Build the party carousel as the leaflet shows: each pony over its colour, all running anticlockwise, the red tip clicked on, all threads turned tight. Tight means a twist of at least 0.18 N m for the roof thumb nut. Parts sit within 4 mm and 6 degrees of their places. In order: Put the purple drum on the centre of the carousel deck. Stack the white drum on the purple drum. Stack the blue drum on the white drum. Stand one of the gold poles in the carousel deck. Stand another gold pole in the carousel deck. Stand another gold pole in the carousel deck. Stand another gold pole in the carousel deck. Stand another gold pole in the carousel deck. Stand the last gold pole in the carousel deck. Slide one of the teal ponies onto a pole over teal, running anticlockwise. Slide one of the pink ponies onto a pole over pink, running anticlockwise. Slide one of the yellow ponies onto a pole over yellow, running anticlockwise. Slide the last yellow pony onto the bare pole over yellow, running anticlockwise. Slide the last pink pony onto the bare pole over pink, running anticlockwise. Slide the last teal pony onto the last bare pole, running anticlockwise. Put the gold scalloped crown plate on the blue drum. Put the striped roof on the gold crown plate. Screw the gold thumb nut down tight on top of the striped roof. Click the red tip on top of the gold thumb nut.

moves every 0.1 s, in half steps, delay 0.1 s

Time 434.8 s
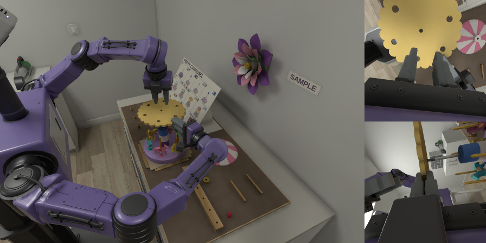C539 R493627414435500576500600500007e477613308 L482608418502597524600500490030e410573446

R500570500e502538509
R500580500e503540513
R498576501
R498562501
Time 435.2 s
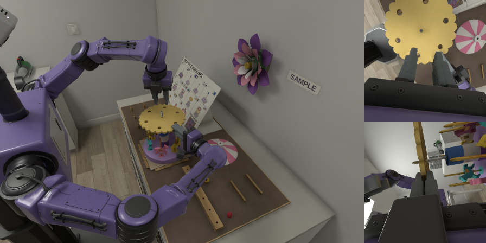C539 R493638414435500576500600501007e477618309 L482609418502597524600500490030e410574446

R497544500
R499530498
R496518498500504500500
R495508497500508500500
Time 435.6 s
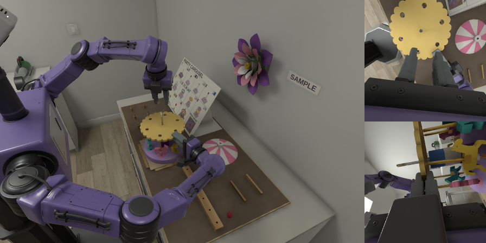C539 R493647414435500576500600501007e477621311 L482608418502597524600500490030e410573446

R495500497500508500500
hold
hold
hold
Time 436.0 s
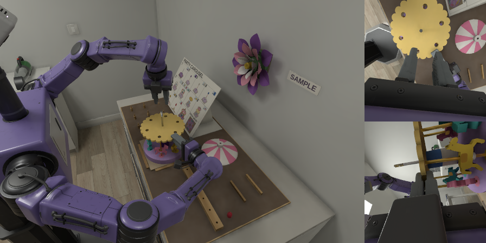C539 R492648413438500578500600500007e476621308 L482608418502597524600500490030e410573446

R500500500
R500500500500500500519
hold
hold
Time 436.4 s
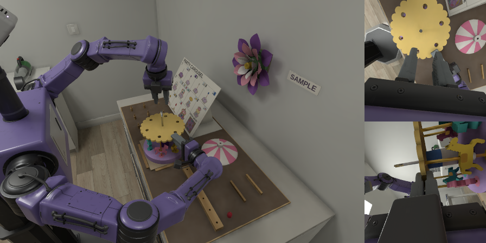C539 R492648413438500578500600500010e476621308 L482608418502597524600500490030e410573446

hold
R500500497 L498500504
R512500483 L489506519
R527500466499500498500 L477512541498500501500
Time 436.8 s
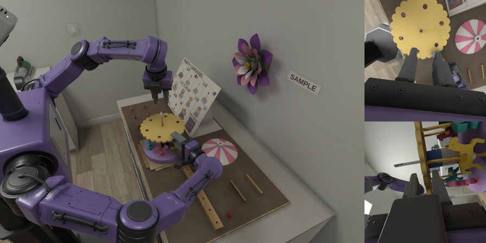C539 R492648413438500578500600500026e476621308 L482609419502597524600500490030e410573446

R551504445494500489500 L459520571494500502500
R571510431489500476500 L445528595488500501500e454506626
R587522442476500453500 L436534612486500501500e441518641
R594534464467500432500 L430538621484500502500e429530640
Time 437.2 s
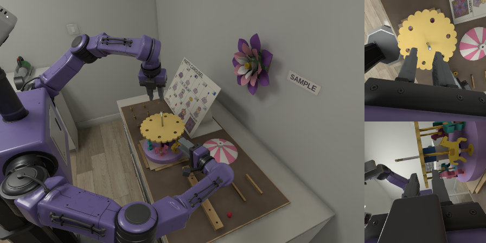C539 R502650402439509578510599496026e476620306 L475613431502598520599500490030e404572461

R596540498460500420500 L427538624484500502500e421536629
R593544524457500414500 L425538625482500504500e414544617
R587542549456502412500 L426538622482500504500e408548603
R582540562456502412500 L426538622482500504500e407552589
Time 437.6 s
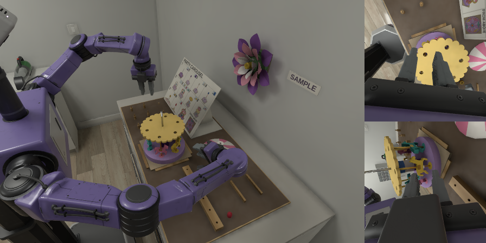C539 R519657402454554571554580474026e478612313 L462620454502599510599499490030e390579485

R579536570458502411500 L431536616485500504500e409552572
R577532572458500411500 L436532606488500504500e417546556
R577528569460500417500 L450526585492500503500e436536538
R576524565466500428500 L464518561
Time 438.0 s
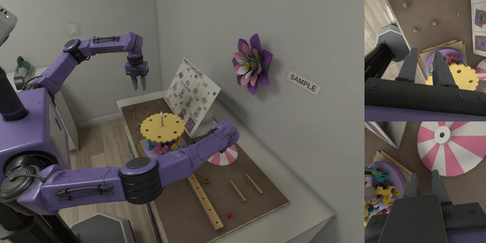C539 R533664414492585552585533459026e478603326 L449626474500600501599500490030e373588500

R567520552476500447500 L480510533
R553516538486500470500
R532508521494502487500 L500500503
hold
